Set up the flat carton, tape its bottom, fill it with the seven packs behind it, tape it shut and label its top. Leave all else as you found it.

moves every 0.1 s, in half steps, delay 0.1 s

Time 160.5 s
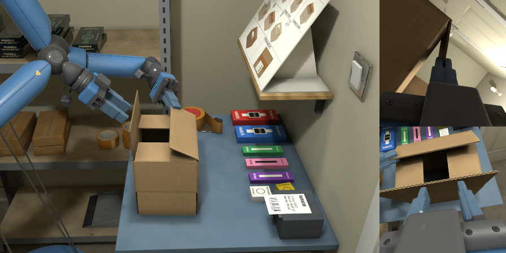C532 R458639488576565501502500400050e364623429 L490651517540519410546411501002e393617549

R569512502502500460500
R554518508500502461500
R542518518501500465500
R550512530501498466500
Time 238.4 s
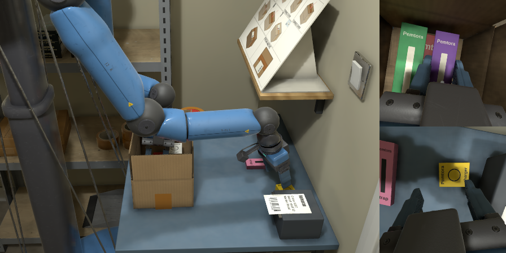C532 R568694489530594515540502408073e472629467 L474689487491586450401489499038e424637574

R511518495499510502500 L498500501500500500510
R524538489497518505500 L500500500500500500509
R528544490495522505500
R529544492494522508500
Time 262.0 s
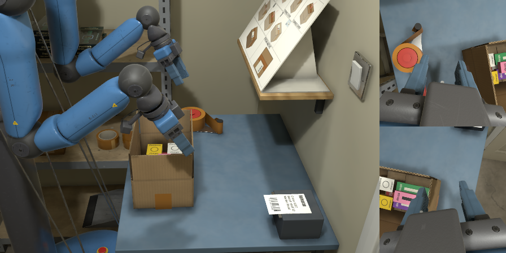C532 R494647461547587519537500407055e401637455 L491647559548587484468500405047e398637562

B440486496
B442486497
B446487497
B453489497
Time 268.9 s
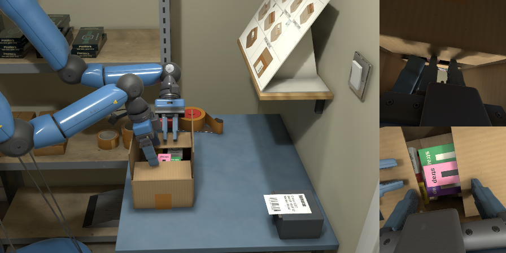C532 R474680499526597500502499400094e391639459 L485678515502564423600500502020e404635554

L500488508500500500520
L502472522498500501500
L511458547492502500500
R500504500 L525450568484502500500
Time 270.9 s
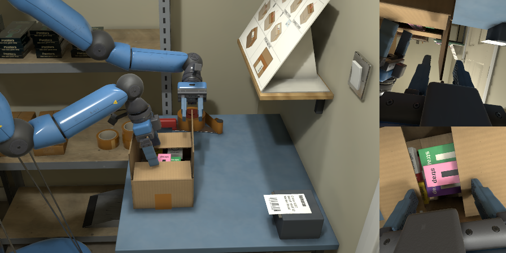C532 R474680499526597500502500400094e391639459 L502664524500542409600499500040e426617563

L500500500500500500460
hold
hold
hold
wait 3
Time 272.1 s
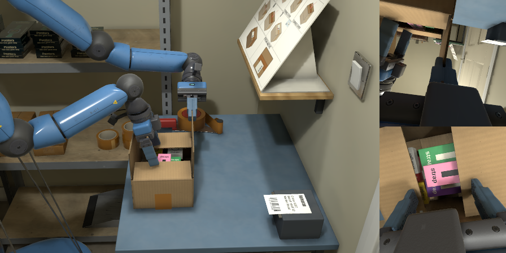C532 R474680499526597500502500400094e391639459 L502663524500542409600500500002e426618563

L486504502500500475500
L480506501500500463500
L475508500500500454500
L471512502500500446500
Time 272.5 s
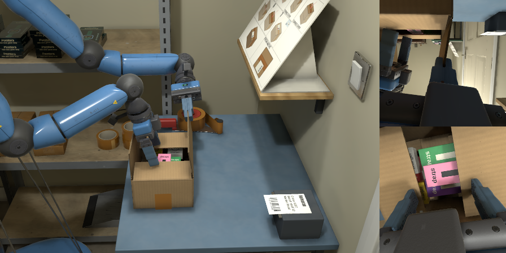C532 R474680499526596500502500400094e391639459 L499664524510541409598479501002e418625562

L469516502501502442500
L471520502500502440500
L473524501498500440500
L476526502499500442500
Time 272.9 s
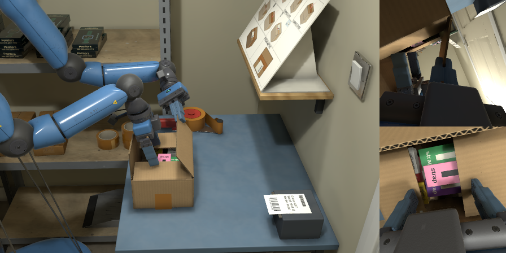C532 R474680499526596500502500400094e391639459 L492667524526534410579439500003e401636560

L480526503500502446500
L486524502500502454500
L490520503500500463500
L497514503500500477500
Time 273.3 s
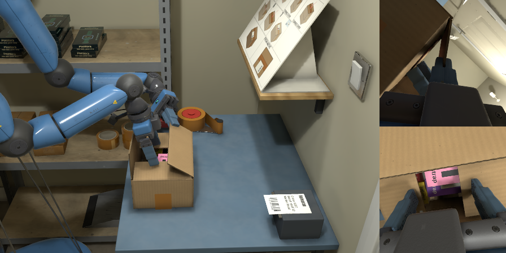C532 R474680499526596500502500400094e391639459 L488671524537521409551414500002e392640558

L501506502
hold
hold
R501484498500500500460
R499460498499500498460
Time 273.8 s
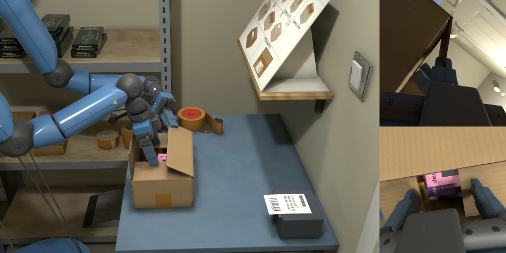C532 R474680499526596500502500400094e391639459 L487672524538519409546411500002e390640558

R491426496501502479460
R475400492501502458500
R445402490500502446468
R422424488499504444500
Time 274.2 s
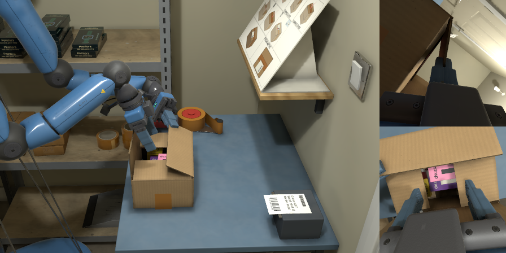C532 R472665498541591501501500400067e385641457 L488672524538519409546411500002e391640558

R416480488500504452500
R430530488499502459500
R485532492500500463500
R539512498500500463500
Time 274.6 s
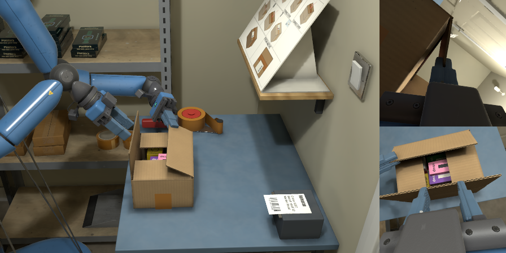C532 R455659495571570499499500400050e361645441 L488672524538519409546411500002e391640558

R566506499500500461500
R568510500498500461500
R555516506498500463500
R545518515498500463500
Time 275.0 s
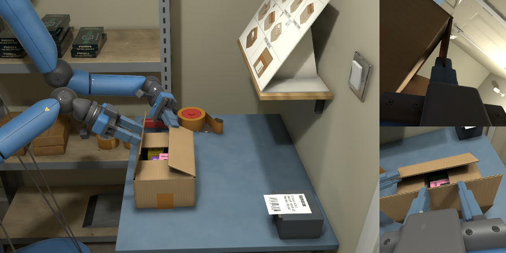C532 R466662495589546499499500400050e359645438 L488673524539519410545411501002e390640558

R552512525499500465500
R568506536500500471500
R575504540501500479500
R570508537501500487500
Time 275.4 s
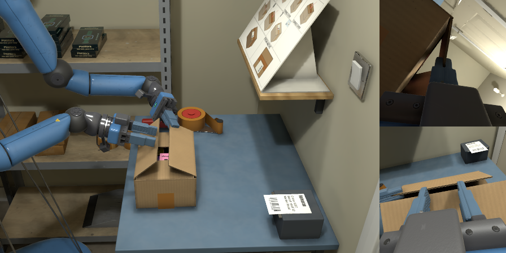C532 R477664500598522499499500400049e364645444 L488673524539519410545411501002e390640558

R547516527
R519522516
R502516506500500500500
hold
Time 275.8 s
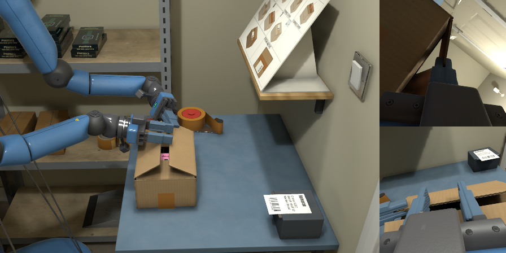C532 R488667506599516499499500400050e372644452 L488673524539519410545411501002e390640558

R498506501
hold
L498502499500502500537
hold
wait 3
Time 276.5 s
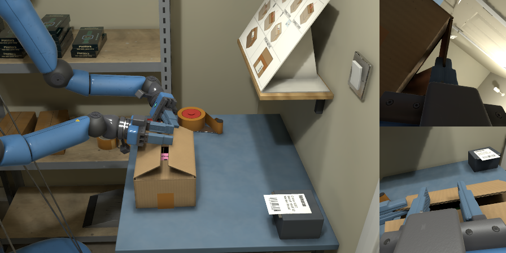C532 R488667506599515499499499400050e373644452 L488673524539519410545411501002e390640558

hold
hold
hold
hold
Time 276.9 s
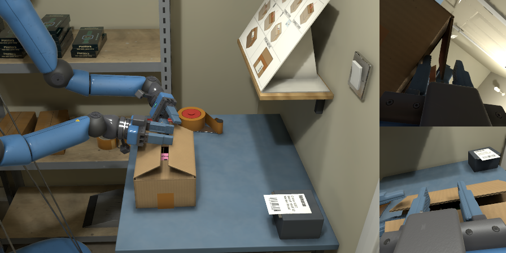C532 R488667506599515499499500400050e373644452 L488673524538519410545411500039e391640558

L499500502
L499500504
L499500513
L500500525
R501512504501498502500 L501502543
R504520505 L499502558501498502500
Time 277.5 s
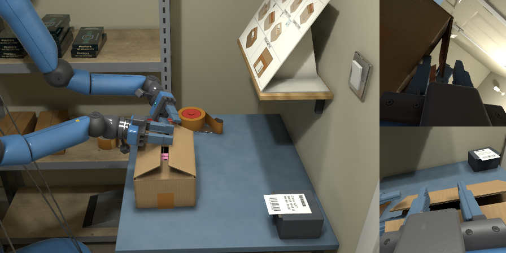C532 R488667506599515499500500400050e373644452 L487673527538519410545411500039e391640559

R504536505501498502500 L498504561495486512500
R501550504 L496508555489474522500
R498548501 L491512550487464528500
R498536499 L488512549486456533500
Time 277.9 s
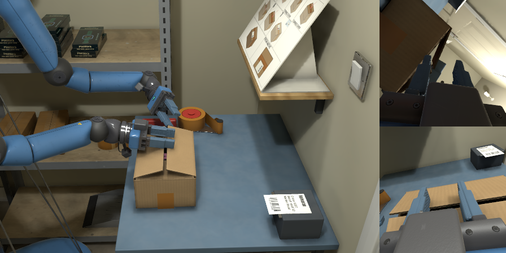C532 R489672507599515501501500400050e374644453 L486674539546519413552415509039e388641561

R497526497 L484512548485452535500
R497518497 L483514546483450538500
R497514497 L482518548481448538500
L480520549481448538500
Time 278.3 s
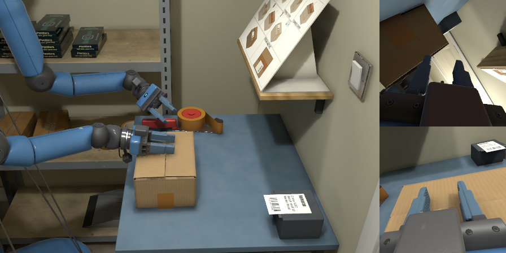C532 R488676507599514501501500400050e375644454 L483677550568526431565434539039e373644556

L480520547481446538500
L478522548481446538500
L475522546481448536500
L475522546480448534500
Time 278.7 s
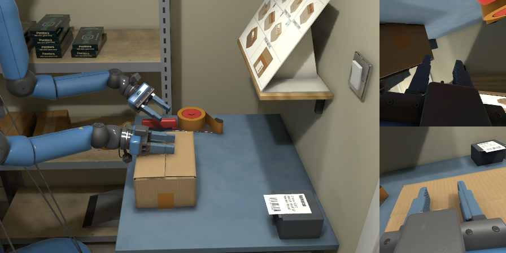C532 R488676507599514501501500400050e375644454 L478681561581540457557461572039e360645550

L473522545482446534500
L472524543482448534500
L471522539481450530500
L471520537483452528500
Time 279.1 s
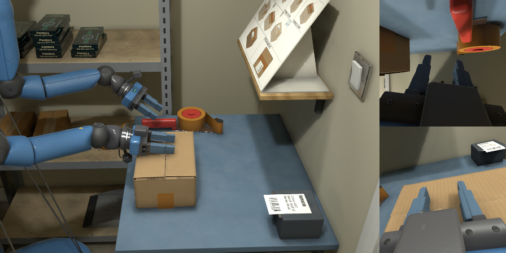C532 R488676507599514501501500400050e375644454 L471686571580557483531485594039e353645546

L470518533485458523500
L474514528488466518500
L485510514492480510500
hold
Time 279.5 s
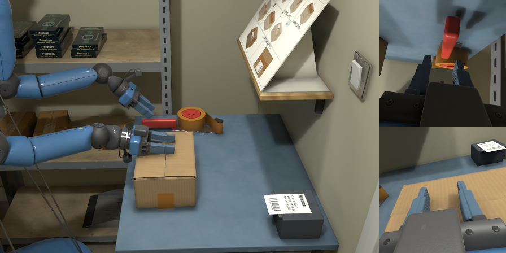C532 R488676507599514501501500400050e375644454 L465689578572569500501499600039e350644545

L501502502
L502500501501500502500
L502500499
hold
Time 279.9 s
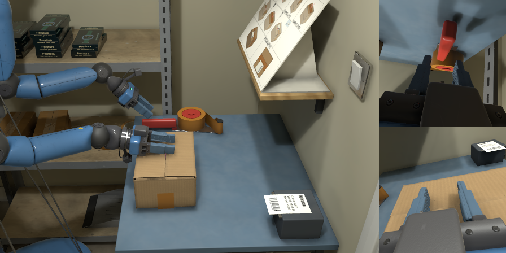C532 R488676507599514501501500400050e375644454 L464690579571571502498500600039e350644545

hold
hold
L502502499
L504502499
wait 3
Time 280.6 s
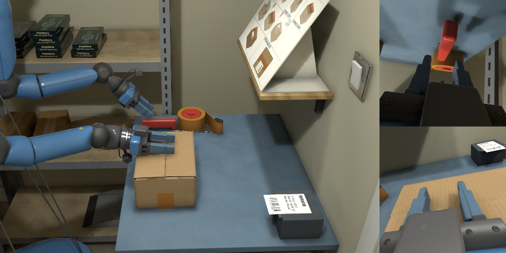C532 R488676507599514501501500400050e375644454 L464690579571571502498500600039e350644545

L523522500500500500512
L544542501
L552548500
R499514496 L550548501
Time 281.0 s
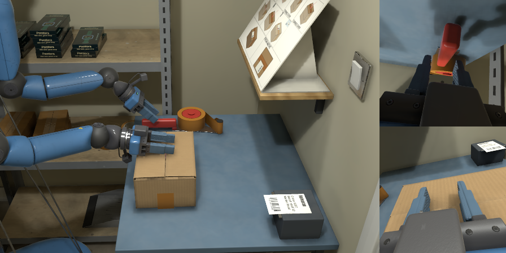C532 R488676507599514501501500400050e375644454 L470696579571571502498500600039e354645547

L544544501
L537538500
L523522500
hold
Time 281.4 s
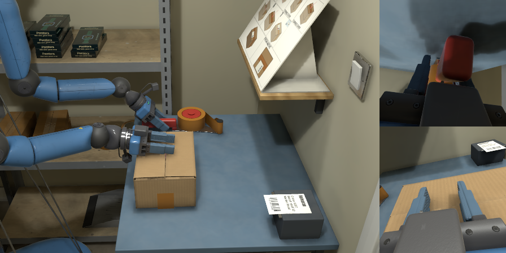C532 R488677507599514501501500400050e375644454 L479705579571571502498500600049e364645551

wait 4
L500502500500500500460
L500502500500500500460
L502502499499500498460
hold
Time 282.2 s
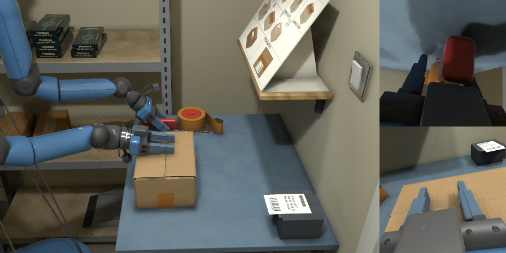C532 R488677507599514501501500400050e375644454 L479705579570571502498500600051e365645551

L502502501500500500460
L502502501500500500467
hold
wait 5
L504490501
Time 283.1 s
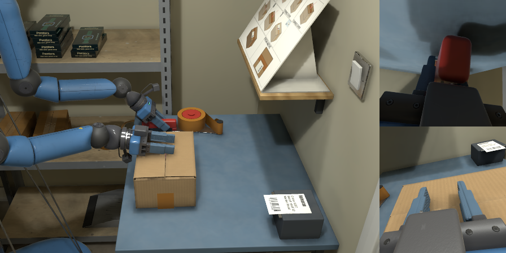C532 R488677507599514501501500400050e375644454 L479705579570571501498500600026e365645551

L504476501
L504454501
L503438495503502495500
L507432473513514494500
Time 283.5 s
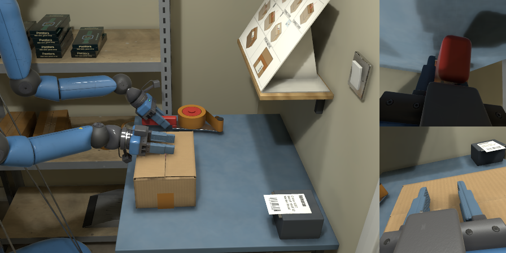C532 R488677507599514501501500400050e375644454 L479700579570572501498500600026e364645551

L513432447523524494500
L517434427531532492500
L520434414537540490500
L522434405541544489500
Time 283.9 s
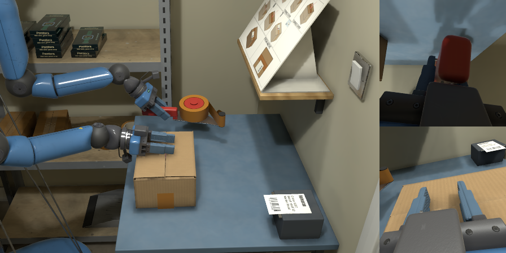C532 R488677507599514501501500400050e375644454 L481686569572570501514484598026e361645550

L522436399542544488500
L521436395542544488500
L520438391543546490500
L522438388545546490500
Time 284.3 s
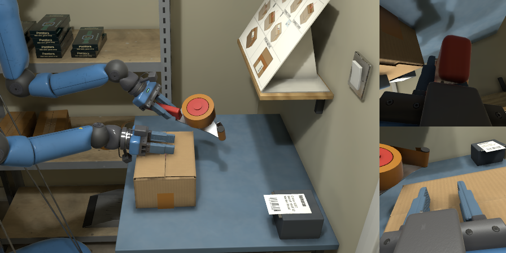C532 R488677507599514501501500400050e375644454 L485672546576566498543453577026e362645551

L520440389544546488500
L517442388544546488500
L515446388545546490500
L513448389545546492500
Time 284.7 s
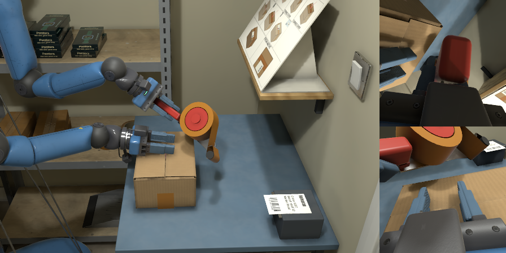C532 R488677507599514501501500400050e375644454 L489659522578563493560429536026e370645548

L508454390548546493500
L502462394551546497500
L499468397551546499500
L498472401551546499500
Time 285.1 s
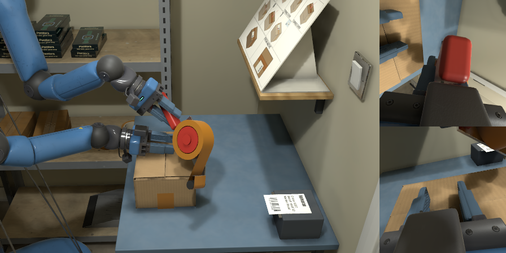C532 R488677507599514501501500400050e375644454 L490649497576564491562424483026e382642539

L497476405554546500500
L496480410556544499500
L494482410554544500500
L493484415552544500500
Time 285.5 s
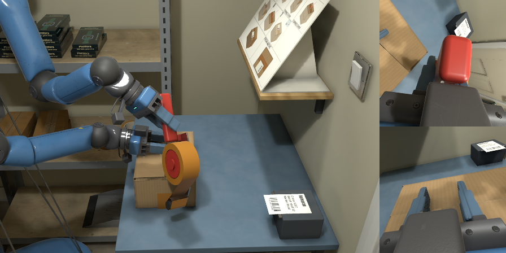C532 R488677507599514501501500400050e375644454 L489644476573569495548444433026e391637526

L493484419554542500500
L492486425552540502500
L494488431551538503500
L494494441544534503500
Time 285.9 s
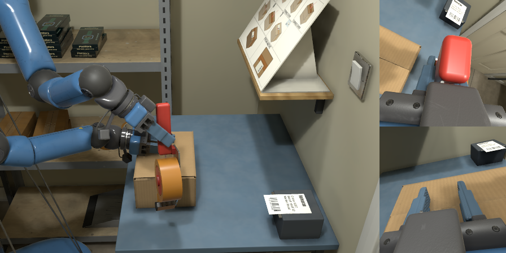C532 R488677507599514501501500400050e375644454 L487641458571571502522481404026e397629512

L494500456535528501500
L497510482523518500500
L501516504509506502500
L503514510502500501500
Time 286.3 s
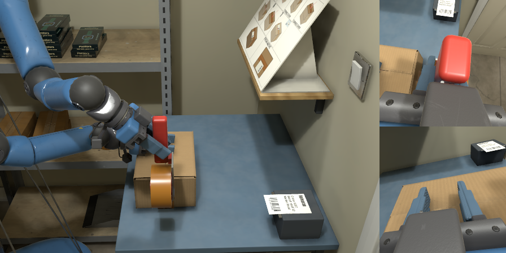C532 R488677507599514501501500400050e375644454 L486641448571570508502510400026e398624504

hold
hold
L500498500500500500500
L501498502
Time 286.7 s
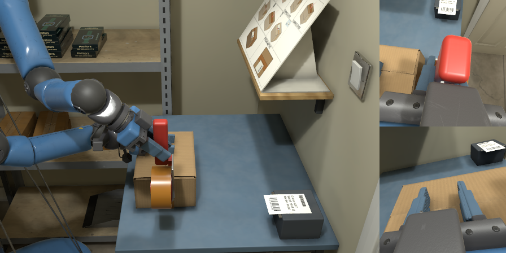C532 R488677507599514501501500400050e375644454 L486643449571570509502511401026e398624505

R499516496 L503500512
R498516494499498504500 L504502522500498500500
L502502529
L501502527
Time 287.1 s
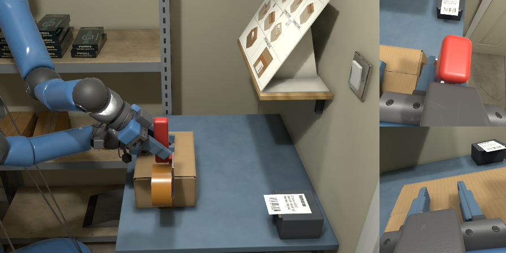C532 R488677507599514502502500400050e375644454 L486643453571570510502511401026e397625506

L501498518502500501500
L503494512
L503484510
L502472508
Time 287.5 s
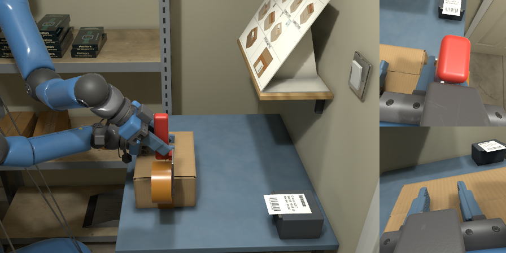C532 R488677507599514502502500400050e375644454 L486642455570570508502509400026e397627509

L501464504
L503460503
L503460503
L503462503
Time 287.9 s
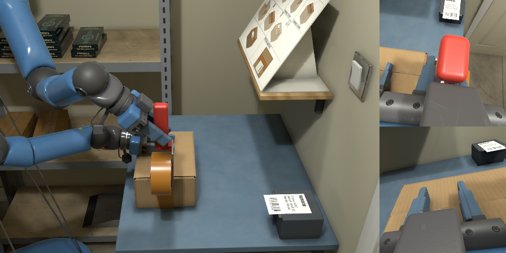C532 R488677507599514502502500400050e375644454 L486635455570571508502510400026e398626507

L502464508504500499500
L502464514502500499500
L501476527496500499500
L502488537489498499500
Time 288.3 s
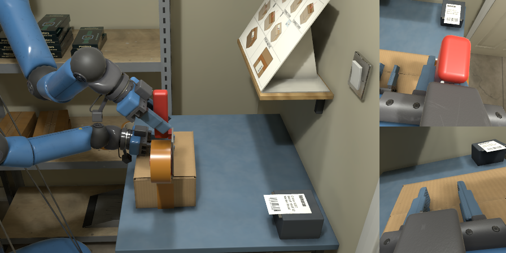C532 R488677507599514502502500400050e375644454 L486627457571570508502510401026e400624506

L501502535487500499500
L502510529489500499500
L502508522494500500500
R499516496 L502504524496500501500
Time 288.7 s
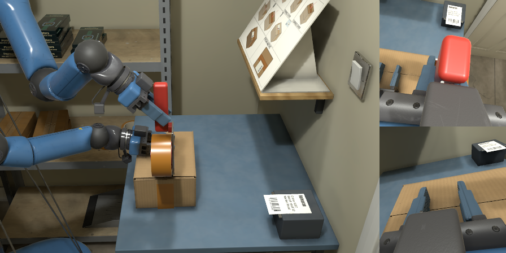C532 R488677507599514502502500400050e375644454 L486628464571570503502502400026e398628512

L502504531
R499514496499500504500 L502504537
R499506496 L502504539
R497496497 L502504537502498501500
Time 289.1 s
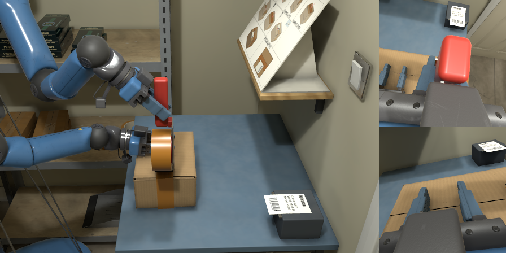C532 R488677507599514503503500400050e375644454 L486627471571570502502501400026e397631516

R482488496500502506500 L502504531
R464484497 L501504527
R443492497500500506500 L498504523
R431498498500500508500 L496504524
